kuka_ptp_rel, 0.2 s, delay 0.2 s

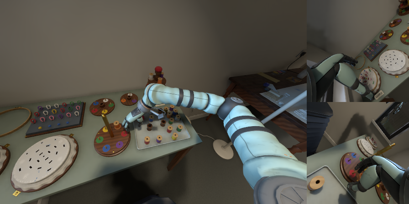R joints 73 55 -57 109 114 -71 -10, 471 -63 87, 1 1 -100, -4 100 1, 40, tips 12 13 105, 20 66 105, 5 65 105. L joints -35 86 90 121 136 -110 59, 349 439 339, -1 0 -100, -100 0 1, 81, tips 13 10 103, 18 -89 104, 3 -90 105. Torso joints 148. Base. Head -20 31. Camera 211 -30 519, 64 -29 -71, -33 -94 9

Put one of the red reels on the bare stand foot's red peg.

R: PTP_REL {A1 -2.83, A2 2.17, A3 0.47, A4 2.13, A5 2.00, A6 -0.89, A7 -4.91}
R: GRIP(39.8)
L: PTP_REL {A1 0.01, A2 0.03, A3 -0.10, A4 -0.06, A5 -0.07, A6 0.07, A7 -0.08}
